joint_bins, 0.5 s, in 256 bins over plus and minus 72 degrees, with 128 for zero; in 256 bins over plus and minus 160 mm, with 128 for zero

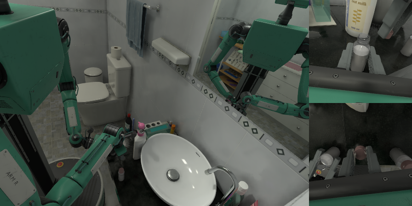R joints 24 21 -67 103 26 -84 33, 415 -14 73, 13 12 -98, 56 -83 -3, 23. L joints -9 20 -64 90 -90 -60 109, 366 47 46, 98 -8 -17, -8 -100 -1, 29. Torso joints 739. Base. Camera 487 -559 852, 10 80 -60, 99 -3 13

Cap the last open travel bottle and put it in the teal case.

146 137 108 136 139 142 69 30 128 128 128 128 128 128 128 46 128 128 128 128
